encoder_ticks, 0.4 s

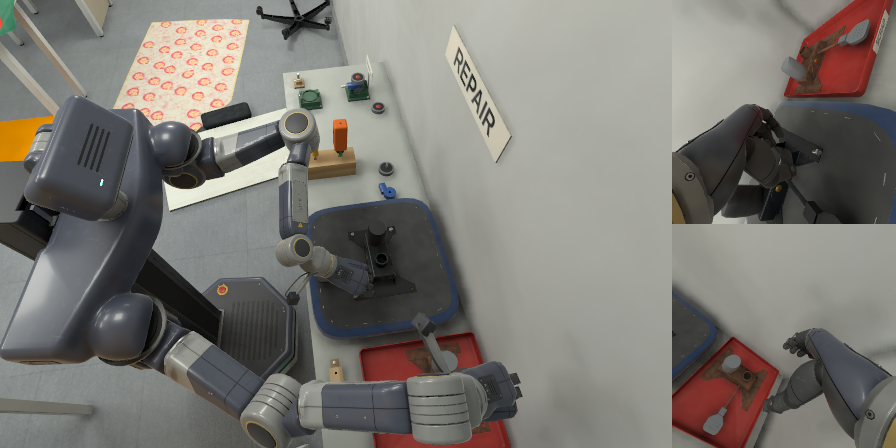R joints 26 99 -28 36 48 -94 -13, 677 -319 361, 0 1 -100, 98 21 0, 88, tips 15 -5 124, 20 98 126, 4 98 125, -13 99 122, -28 99 105. L joints 7 96 -102 97 42 -73 67, 516 -57 129, 32 20 -93, -84 52 -18, 11, tips 17 -28 107, 18 -65 107, 7 -43 74, -10 -41 66, -21 -39 60. Torso joints 497. Base. Camera 460 -374 1039, 0 49 -87, 100 -3 -2
2345,3173,1728,2458,2590,981,1901,88,15,-5,124,20,98,126,4,98,125,-13,99,122,-28,99,105,2128,3145,885,3155,2530,1223,2811,11,17,-28,107,18,-65,107,7,-43,74,-10,-41,66,-21,-39,60,497,0,0,2048

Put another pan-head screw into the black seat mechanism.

2348,3162,1727,2470,2590,982,1904,88,15,-5,124,20,98,125,4,98,126,-13,99,122,-28,99,106,2096,3171,825,3174,2475,1229,2735,11,17,-28,106,18,-65,107,7,-43,73,-10,-41,66,-22,-39,59,502,0,0,2048
